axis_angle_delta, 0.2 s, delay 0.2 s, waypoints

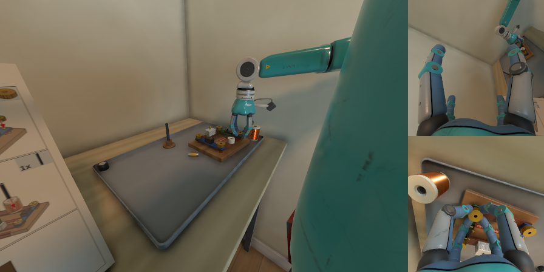R 323 -530 54, 1 0 -100, 48 88 0, 20, tips 0 -17 122, 16 0 123, 0 16 122, -17 0 122. L 338 -20 424, 28 -96 -7, -92 -25 -29, 126, tips 0 73 123, 73 0 123, 0 -73 123, -73 0 123. Base. Head -51 24. Camera 134 -72 251, 57 -71 -41, -78 -62 0

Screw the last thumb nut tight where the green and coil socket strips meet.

right position: 0.1 0.0 0.0; rotation: 0.01 -0.01 -1.00 28.6; gripper: 0.5; thumb: 0.0 0.7 -0.3; index: -1.1 0.0 -0.5; middle: 0.1 -1.0 -0.5; ring: 1.0 0.0 -0.5
left position: 0.0 0.0 0.0
base: 0.0 0.0 0.0
head: 0.1 -0.1
